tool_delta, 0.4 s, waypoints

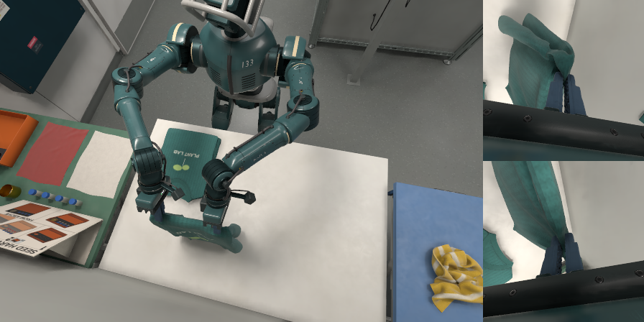R -291 706 96, -11 84 -53, -17 -54 -82, 7. L -112 706 58, -11 85 -52, -18 -53 -83, 5. Base. Camera 1886, -6 93 35, 100 6 0

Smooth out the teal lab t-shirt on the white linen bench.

R500500500500500500498 L500500500500500500495 B492435502
